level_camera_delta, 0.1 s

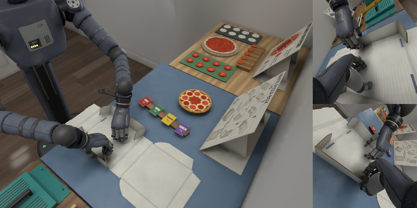R -211 778 460, 7 98 -18, 63 10 77, 29, tips 13 25 123, 17 70 125, 3 68 124, -12 69 122, -27 72 110. L -148 804 586, 1 100 0, 15 0 99, 48, tips 15 -15 124, 21 -78 125, 4 -78 125, -12 -78 122, -28 -80 109. Base. Camera 821, 2 72 69, 100 -3 0

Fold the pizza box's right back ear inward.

R496503506498501508523t503486500i503507501m500509500r500508500l500508500 L502509501500500500485t499495501i500500501m500500501r500500500l500501500 B500500500
